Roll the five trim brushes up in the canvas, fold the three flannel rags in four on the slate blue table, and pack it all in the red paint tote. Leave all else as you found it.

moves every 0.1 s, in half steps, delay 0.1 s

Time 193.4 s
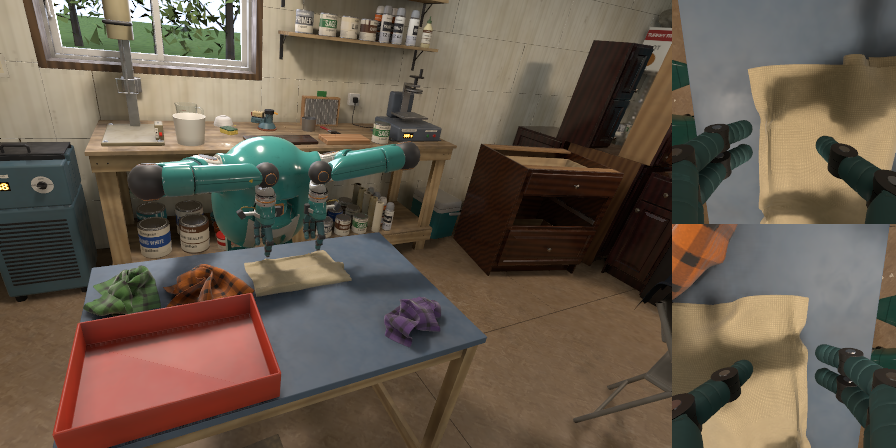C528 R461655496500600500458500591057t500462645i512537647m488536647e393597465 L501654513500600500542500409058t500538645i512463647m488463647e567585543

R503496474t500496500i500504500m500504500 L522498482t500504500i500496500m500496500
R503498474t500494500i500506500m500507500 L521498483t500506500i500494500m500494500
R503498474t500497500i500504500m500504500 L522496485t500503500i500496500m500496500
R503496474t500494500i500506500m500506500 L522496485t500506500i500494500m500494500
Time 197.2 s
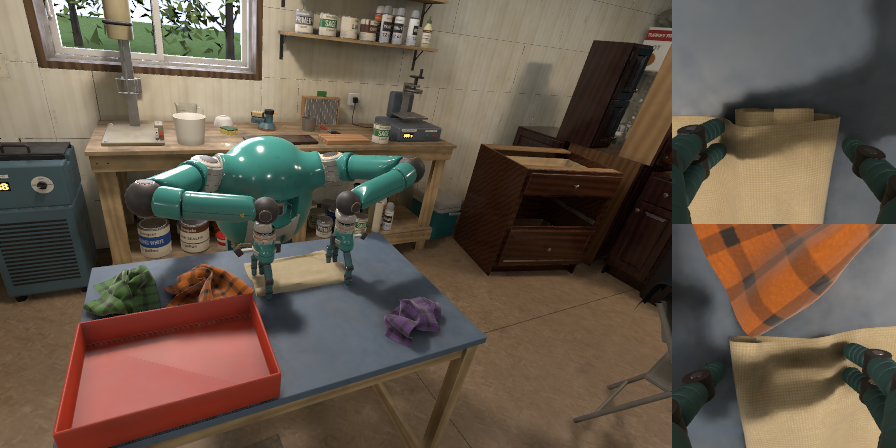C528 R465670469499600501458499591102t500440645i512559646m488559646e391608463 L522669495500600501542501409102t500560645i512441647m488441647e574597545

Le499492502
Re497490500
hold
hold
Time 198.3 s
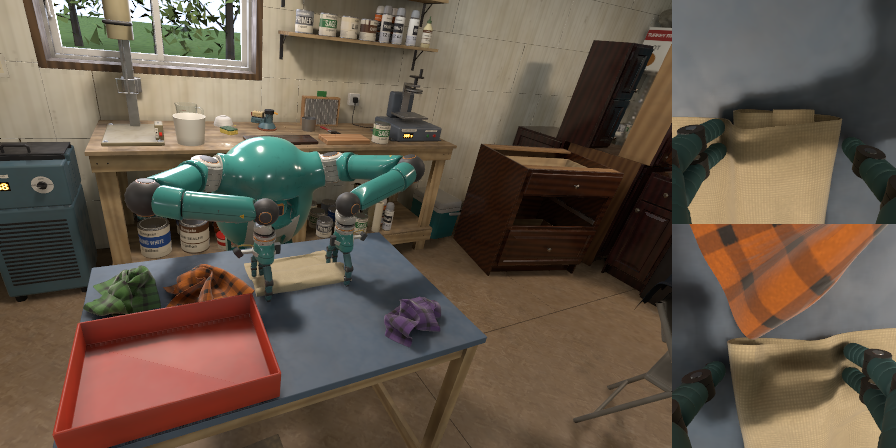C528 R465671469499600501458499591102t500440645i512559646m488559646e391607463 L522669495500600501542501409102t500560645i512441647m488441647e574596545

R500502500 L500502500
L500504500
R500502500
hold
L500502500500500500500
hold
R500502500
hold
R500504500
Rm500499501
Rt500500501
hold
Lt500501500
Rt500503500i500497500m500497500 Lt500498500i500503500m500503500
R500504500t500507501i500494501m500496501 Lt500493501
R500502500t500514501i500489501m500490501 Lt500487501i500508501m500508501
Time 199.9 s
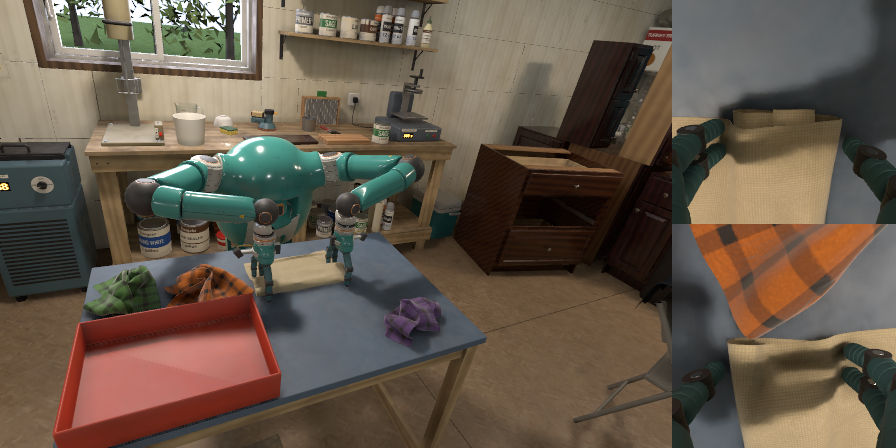C528 R465671469500600501458499591101t500440646i512558646m488559647e391607463 L522669495499600501542501409101t500560645i512442647m488442647e574597545

Rt500522500i500484501m500483501 Lt500479500i500513501m500513501
Rt500525498i500482500m500481500 Lt500473499i500519501m500519501
Ri500486499m500485499 Lt500477498i500517500m500517500
Rt500506499i500493499m500492499 Lt500488498m500512499
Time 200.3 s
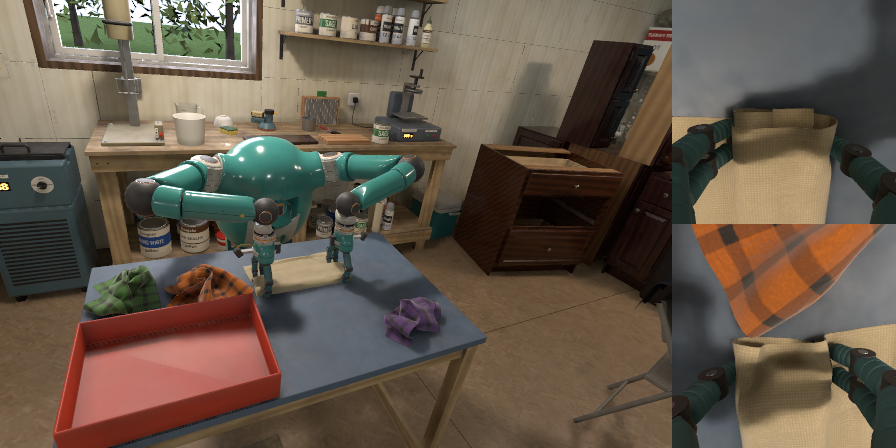C528 R465670469500600501458499591061t500463645i512541647m488543647e391607463 L522669495499600501542501409064t500537646i512456648m488455647e574596545

Rt500499500 Lt500499499i500506499m500506499
Rt500504499i500492499m500491499 Lt500494499i500512498m500512498
Rt500503500i500494500m500493500 Lt500496500i500509499m500508499
Rt500494501i500504501m500502501 Lt500507501i500498500m500498500
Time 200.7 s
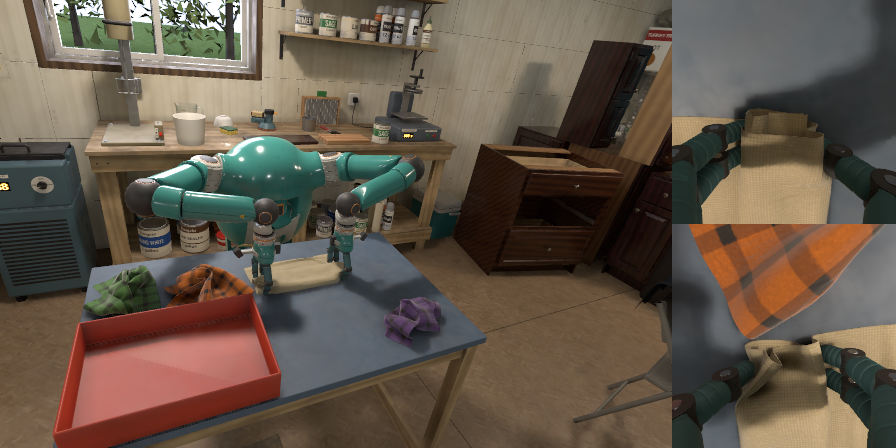C528 R465671469499600501458499591052t500467645i512535646m488537646e391607463 L522669495499600501542501409048t500530644i512465646m488465646e574597545

Rt500483501i500515501m500514501 Lt500521502i500484501m500484501
Rt500481500i500518500m500517500 Lt500524501i500480501m500481501
Rt500485500i500517500m500516500 Lt500521500i500482500m500483500
Rt500493500i500513499m500512499 Lt500514499i500487499m500488499
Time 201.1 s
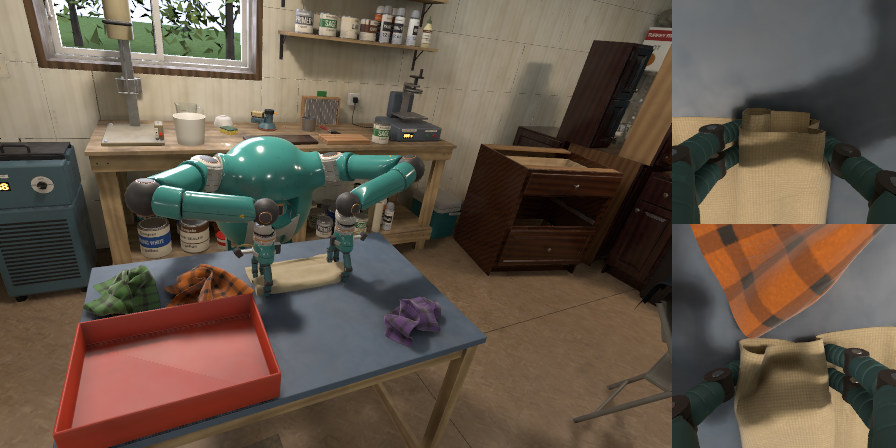C528 R465670469499600501458499591072t500455646i512543647m488544647e391607463 L522669495499600501542501409069t500543646i512457647m488457647e574596545

Rt500498500i500509499 Lt500504500i500491499m500491499
Lt500498500
Rt500503500i500496500m500496500 Lt500492500i500502500m500502500
Ri500494501m500494501 Lt500485500i500511501m500511501
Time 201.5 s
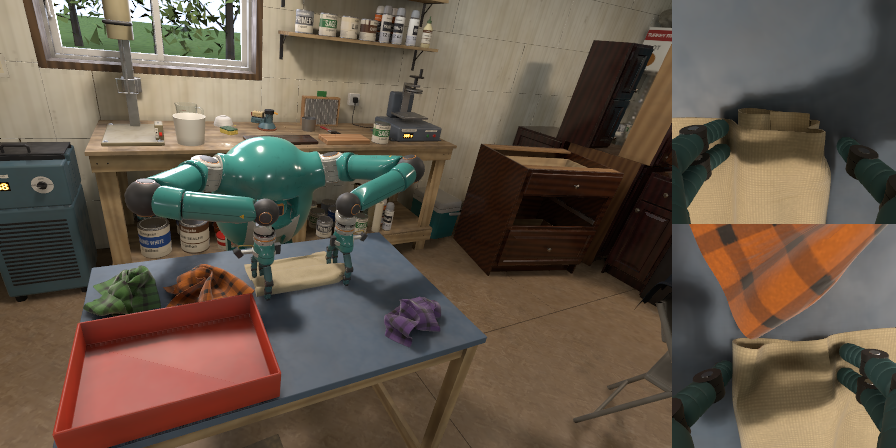C528 R465671469499600501458499591090t500448645i512556646m488555646e391607463 L522670495499600501542501409094t500555645i512444646m488444646e574597545

Ri500493501m500494501 Lt500477499i500518501m500518501
Rt500503500i500498500m500497500 Lt500473497i500521500m500521500
Rt500512500i500492501m500491501 Li500516499m500517499
Rt500521498i500485500m500484500 Lt500517501i500492500m500493500
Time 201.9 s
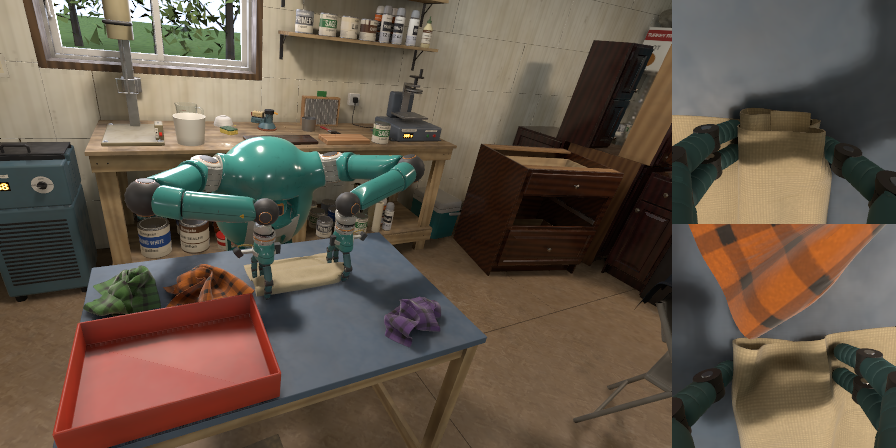C528 R465671469499600501458499591083t500450645i512551647m488551647e391607463 L522669495499600501542501409057t500533644i512459647m488459647e574596545

Rt500525497i500481499m500481499 Li500485500m500485500
Rt500519497i500482498m500482498 Li500482500m500482500
Rt500511498i500486498m500486498 Lt500509500i500488499m500488499
Rt500505500i500491499m500491499 Lt500505500m500493500
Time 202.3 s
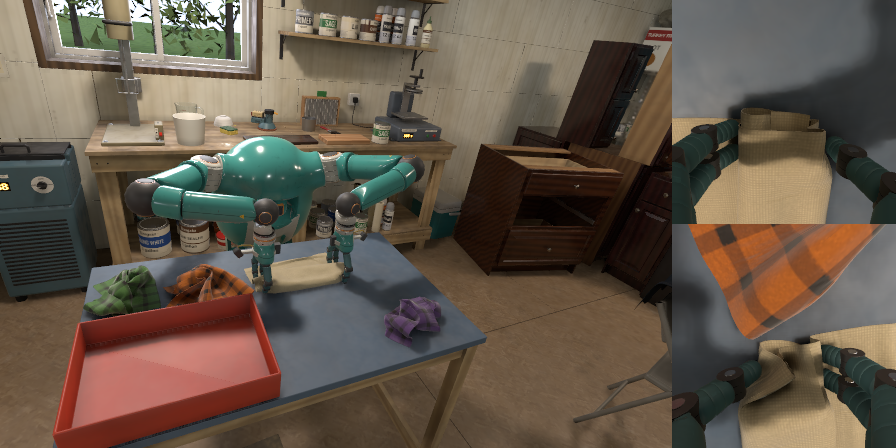C528 R465671469499600501458499591041t500475643i512533646m488533646e391607463 L522669495499600501542501409078t500547645i512452646m488452646e574597545

Rt500500501i500497500m500496500 Lt500497500i500502500m500502500
Rt500489503i500507502m500507502 Lt500488500i500511501m500511501
Rt500479503i500517502m500516502 Lt500479498i500519500m500519500
Rt500478501i500518501m500519501 Lt500474496i500521499m500522499
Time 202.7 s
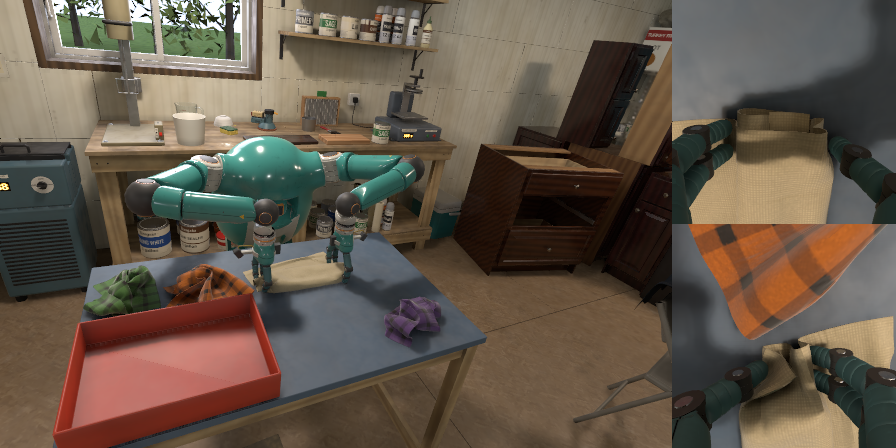C528 R465671469499600501458499591033t500476644i512527645m488527645e391607463 L522669495500600500542501409080t500546645i512450646m488449646e574596545

Rt500481500i500516500m500517500 Lt500477495i500521498m500521498
Rt500488500i500512500m500513500 Lt500486497i500515498m500516498
Rt500497500i500509500m500509500 Lt500494500i500509499m500510499
Rt500501500 Lt500499502i500504500
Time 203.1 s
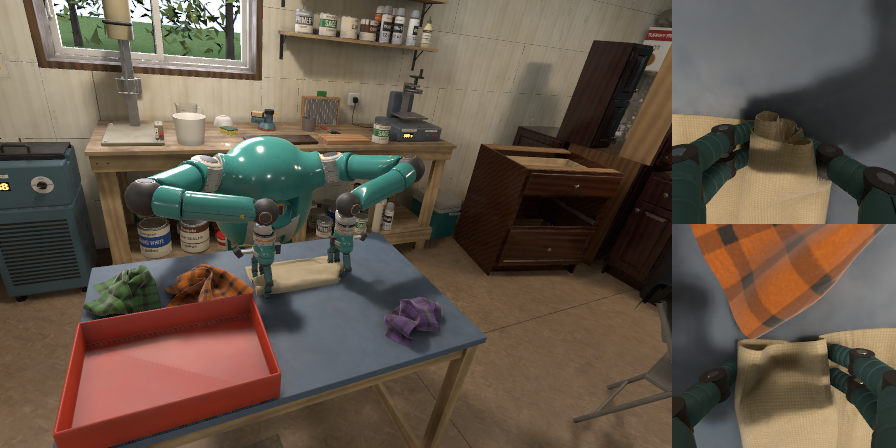C528 R465671469499600501458499591079t500451645i512547647m488547646e392607463 L522670495499600501542501409026t500518641i512475644m488474645e574597545

Rt500503500i500499500m500499500 L500500500t500503502i500500501m500501501
Rt500512500i500489500m500489500 Lt500512503i500492502m500493502
Rt500521498i500481499m500481499 Lt500522503i500483502m500485502
Rt500525496i500479498m500479498 Lt500522502i500482501m500483501
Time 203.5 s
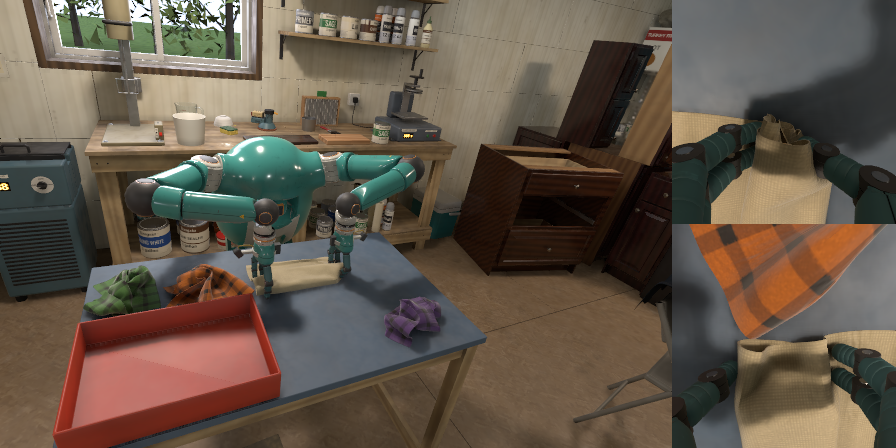C528 R465671469499600501458499591069t500458646i512544646m488544646e391607463 L522669495499600501542501409034t500524644i512473646m488473646e574596545

Rt500521495i500481497m500481497 Lt500520500i500484500m500484500
Rt500511498i500487499m500487499 Lt500514500i500489500m500488500
Rt500503501i500493500 Lt500510500i500492500
Ri500497501m500497501 Lm500495500
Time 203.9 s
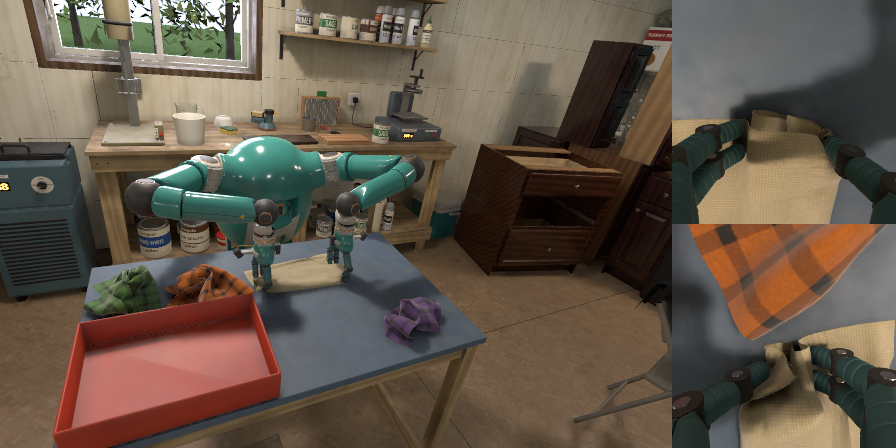C528 R465671469499600501458499591027t500480641i512524644m488525644e391607463 L522669495500600501542501409071t500545645i512457646m488457646e574596545

Rt500498502i500499501m500499501 Lt500495500i500503500m500503500
Rt500494502i500504501m500504501 Lt500483499i500513499m500512499
Rt500486502i500512501m500511501 Lt500474496i500520498m500519498
Rt500482501i500517501m500516501 Lt500474495i500521497m500521497
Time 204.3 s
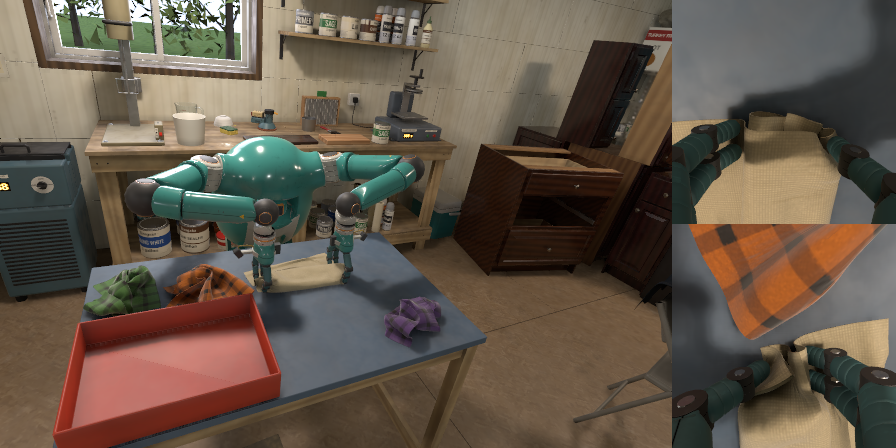C528 R465671469499600501458499591027t500478644i512522645m488523645e391607463 L522669495500600501542501409069t500543645i512457646m488457646e574596545

Rt500483501i500516501m500515501 Lt500482496i500516498m500517498
Rt500486501i500513501m500512501 Lt500492500
Rt500494500i500509500m500509500 Lt500499502i500504501m500505501
Rt500499500i500507500m500507500 Lt500502502
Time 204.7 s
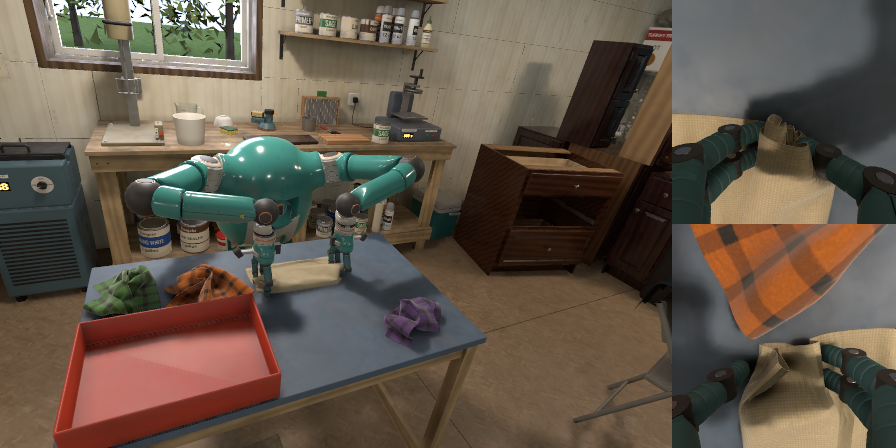C528 R465671469499600501458499591062t500459645i512539646m488538646e391607463 L522670495500600501542501409023t500518641i512478644m488478644e574597545

Rt500505500i500499500m500499500 Lt500502502
Rt500504500i500497500 Lt500505502i500496501m500497501
Rt500511499i500490500m500490500 Lt500512502i500489502m500489502
Rt500519496i500483498m500483498 Lt500517502i500485502m500485502
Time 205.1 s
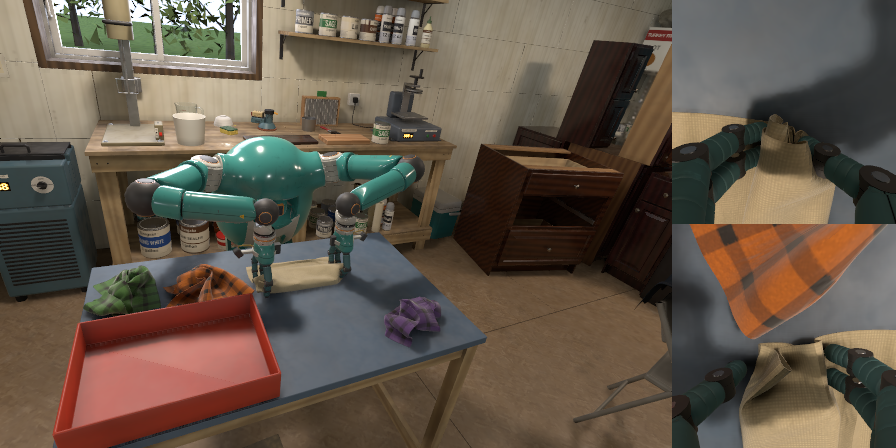C528 R465671469499600501458499591064t500460645i512541646m488541646e391607463 L522669495499600501542501409027t500521644i512478645m488478646e574597545

Rt500524495i500479497m500479497 Lt500516501i500487501m500486501
Rt500494501i500503501m500503501 Lt500512500i500490500m500488500
Rm500511502 Lt500509500i500492500m500491500
Rm500514502 Lm500493500
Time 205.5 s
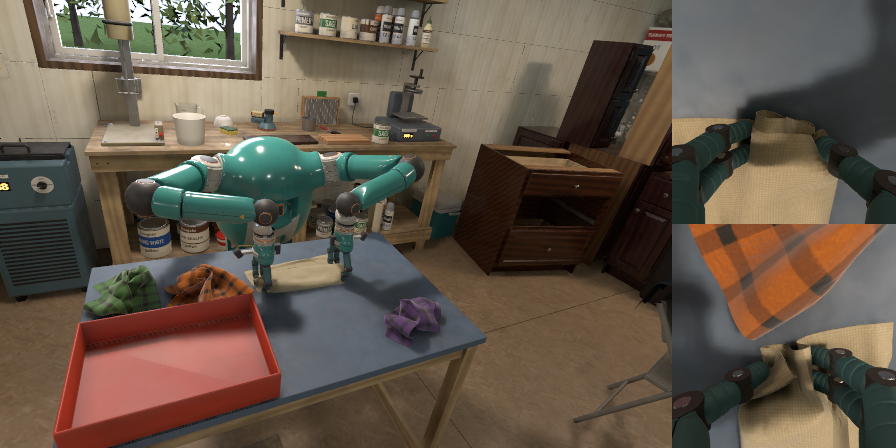C528 R465671469499600501458499591031t500478643i512525645m488526645e391607463 L522669495499600501542501409056t500538645i512465647m488465647e574596545

Ri500508501m500510501
Ri500506500m500507500 Lt500495500i500503500m500503500
Rt500499500i500505500 Lt500485498i500511499m500512499
Ri500504500m500503500 Lt500477495i500518497m500519497
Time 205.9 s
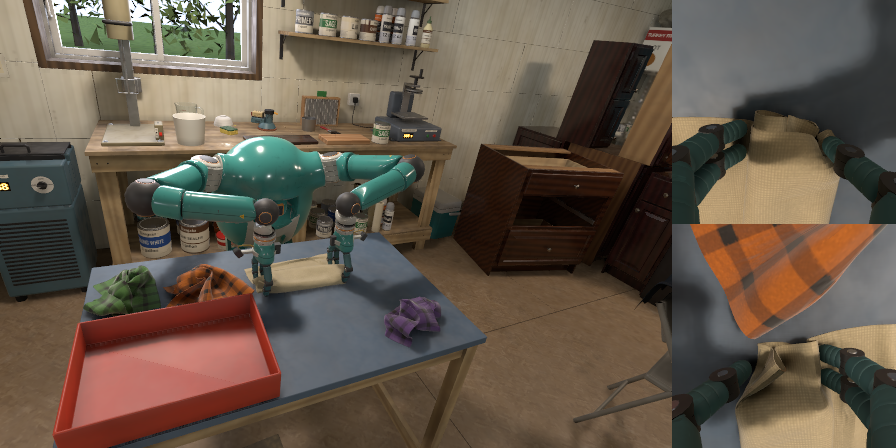C528 R465671469499600501458499591058t500463645i512537647m488539647e392607463 L522669495499600501542501409065t500542645i512461646m488460647e574596545

Rt500502500i500498500m500498500 Lt500475494i500520496m500520496
Ri500496500m500496500 Lt500484497i500515498m500515498
Rm500495500 Lt500495501i500507500m500508500
Rm500495500 Lt500501502i500503501
